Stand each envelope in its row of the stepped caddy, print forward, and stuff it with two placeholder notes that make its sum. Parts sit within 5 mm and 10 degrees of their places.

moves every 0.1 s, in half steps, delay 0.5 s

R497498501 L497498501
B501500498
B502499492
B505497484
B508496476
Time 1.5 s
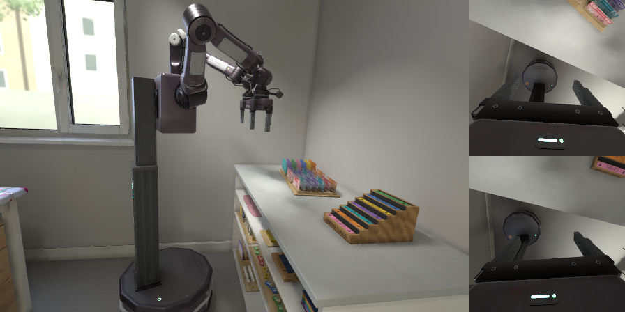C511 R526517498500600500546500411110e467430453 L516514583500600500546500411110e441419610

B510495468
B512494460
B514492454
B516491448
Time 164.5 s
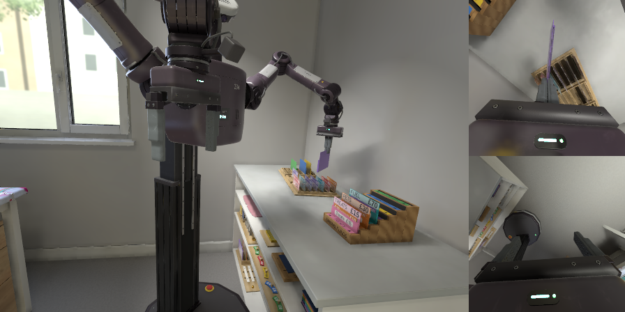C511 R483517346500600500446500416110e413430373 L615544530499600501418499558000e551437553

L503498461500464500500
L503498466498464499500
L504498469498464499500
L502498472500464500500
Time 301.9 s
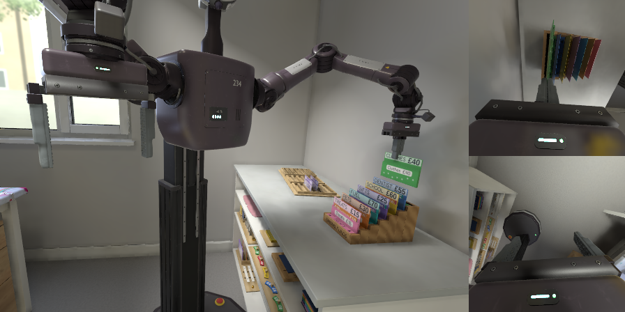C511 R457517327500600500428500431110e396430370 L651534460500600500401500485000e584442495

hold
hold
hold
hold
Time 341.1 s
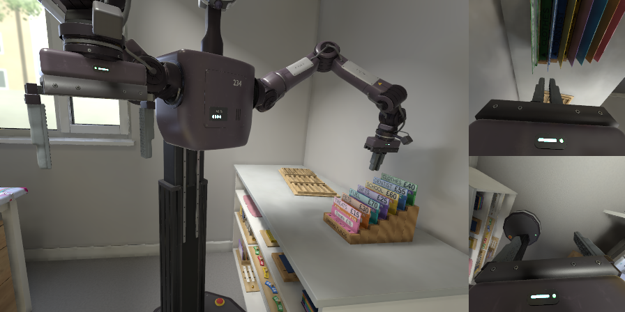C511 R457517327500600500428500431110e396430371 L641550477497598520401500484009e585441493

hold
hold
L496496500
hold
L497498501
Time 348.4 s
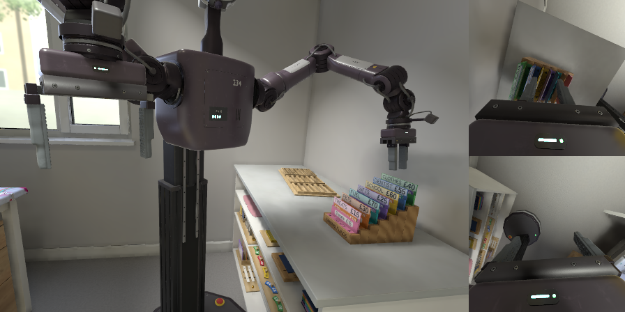C511 R457517327500600500428500431110e396430371 L638539435507599485408501461033e584442497

L511530501
L502522501
hold
L497502501
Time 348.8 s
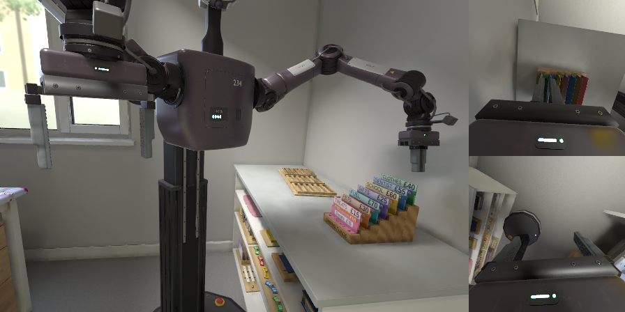C511 R457517327500600500428500431110e396430371 L652540434503598480402500482010e588445489

L497498501
hold
hold
hold
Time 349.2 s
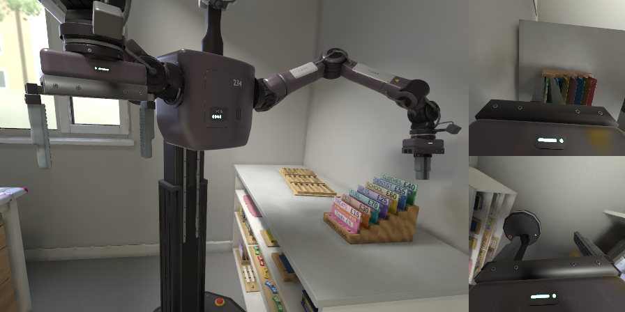C511 R457517327500600500428500431110e396430371 L656546434503598480401499484010e590449486

hold
hold
hold
L497506501
L496514500
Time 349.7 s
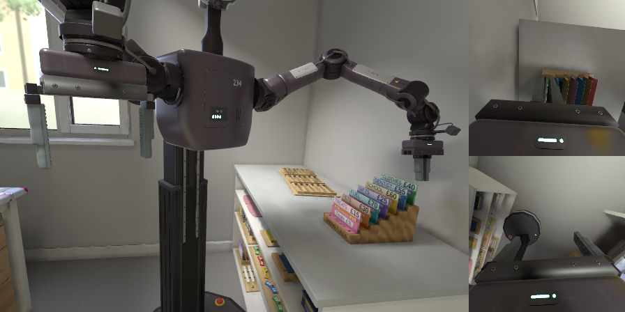C511 R457517327500600500428500431110e396430371 L656547434503598480401500484010e590449486

L496528498498500499500
L498540499
L497542501
L497536501
L496526503
L499514502
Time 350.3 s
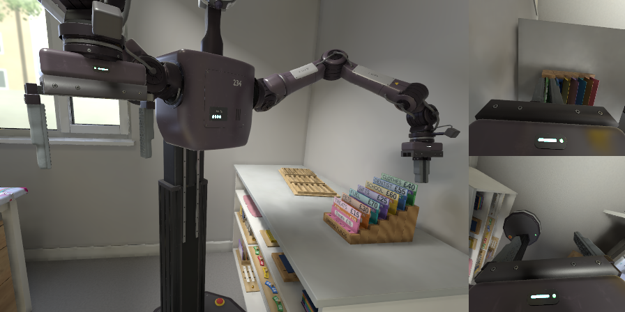C511 R457517327500600500428500431110e396430371 L656549434503598479401500484010e591450486

L502506501
L504502502
L504498502
L503498504
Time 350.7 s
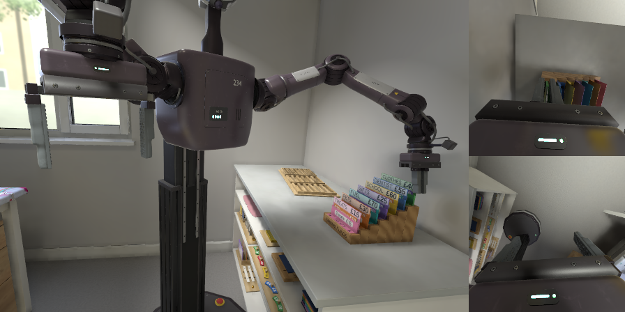C511 R457517327500600500428500431110e396430371 L656558434503598479401500484010e593454486

L499498506
L496498509
L496498509
L497498510
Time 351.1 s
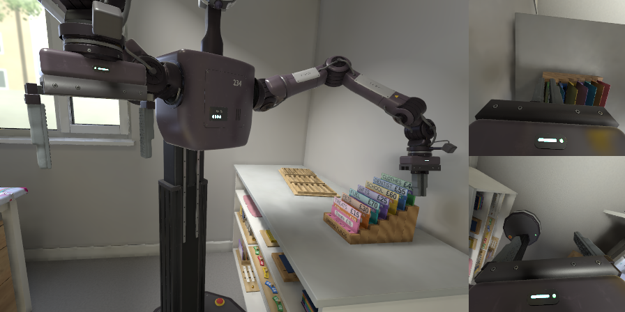C511 R457517327500600500428500431110e396430371 L657560434503598479401500484010e594456485

L497498510
L497498507
L493496501
L489492499
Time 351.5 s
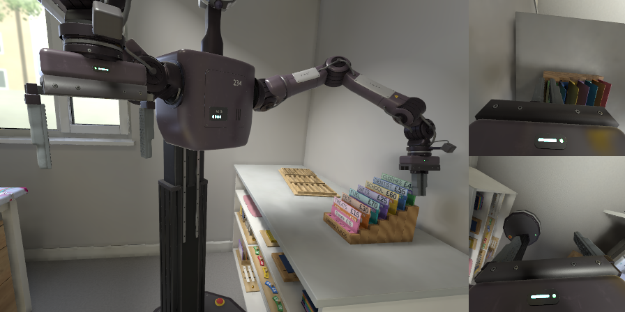C511 R457517327500600500428500431110e396430371 L657560435503598479401500484010e593456485

L489484499
L493472501
L497454501
L496444500
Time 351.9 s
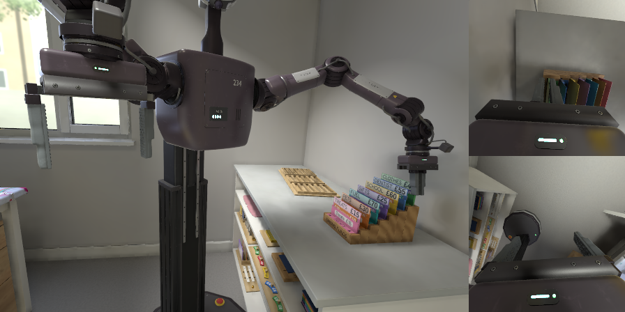C511 R457517327500600500428500431110e396430371 L657560437503598479401500484010e593456487

L485448499501498498500
L469460500503492499500
L448472502504482500500e482474520
L432480503506472501540
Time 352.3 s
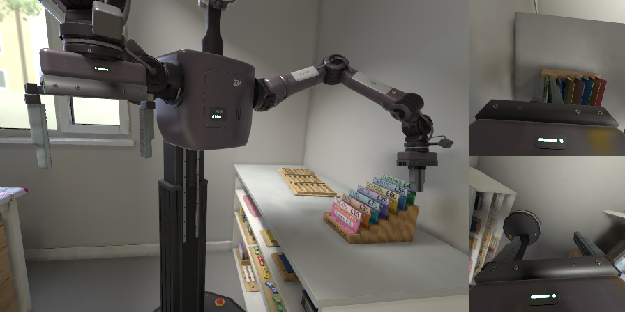C511 R457517327500600500428500431110e396430371 L655556436503598479401500484010e592454488

L420484501506468501540
L411486501506466501540
L408486502506466501540
L408484502508466502540
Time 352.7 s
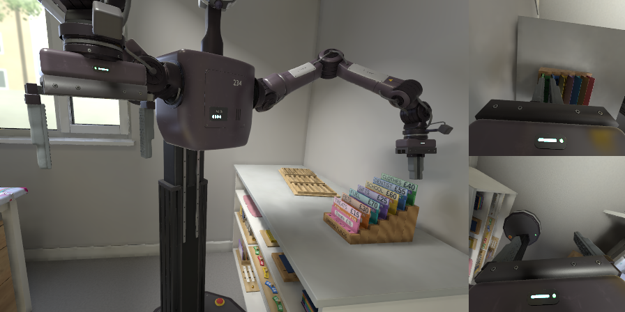C511 R457517327500600500428500431110e396430371 L651546436505598480402501479010e589448491

L409484500508466502540
L407486500506466501540
L409486500506466501540
L412486502505466503540
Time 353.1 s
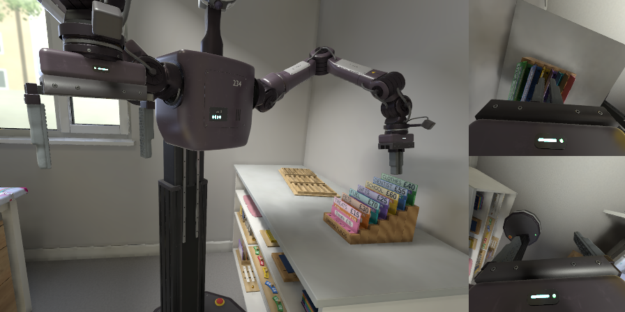C511 R457517327500600500428500431110e396430371 L630542436509599487412502453010e583443502

L423486503505470503540
L438490504505476503540
L459494502504484502540
L475496501502492501527
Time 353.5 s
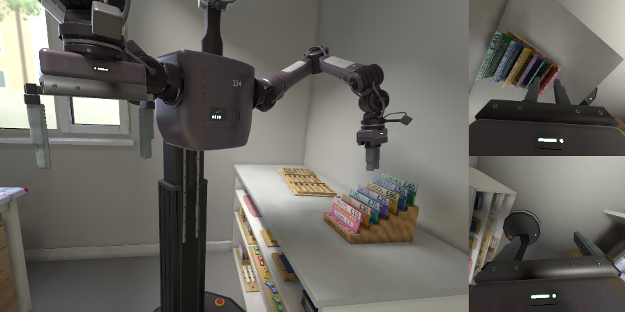C511 R457517327500600500428500431110e396430371 L613539436511599494425505435036e581442505

L488498501500496500500
hold
hold
hold
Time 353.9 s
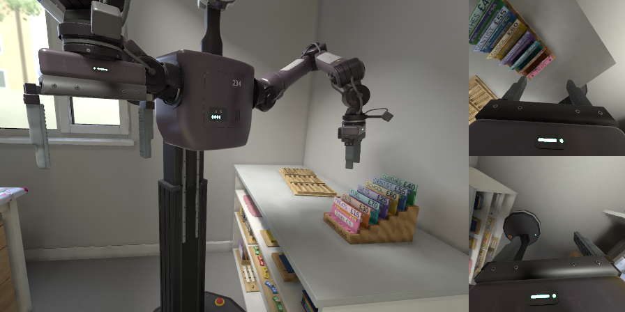C511 R457517327500600500428500431110e396430371 L598537436511599501440507421090e579439504

hold
hold
hold
hold
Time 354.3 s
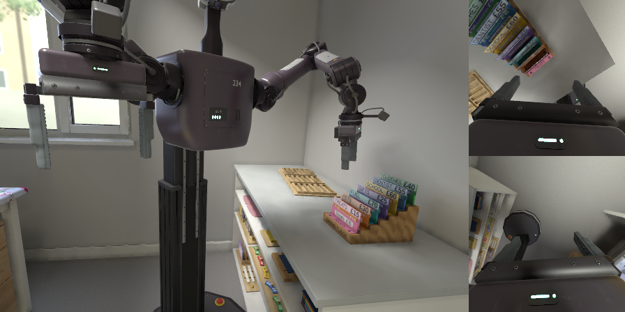C511 R457517327500600500428500431110e396430371 L596537436511599501442508419110e579439503

hold
hold
hold
hold
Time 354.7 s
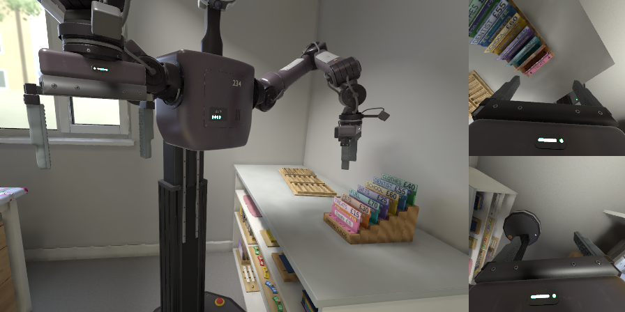C511 R457517327500600500428500431110e396430371 L596537436511599501442507419110e579439503

hold
hold
hold
hold
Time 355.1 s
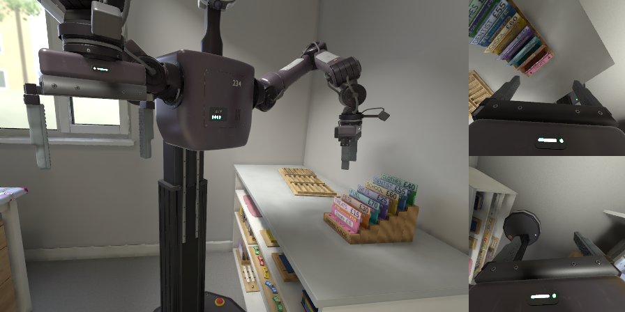C511 R457517327500600500428500431110e396430371 L596537436511599501442507419110e579439503

done
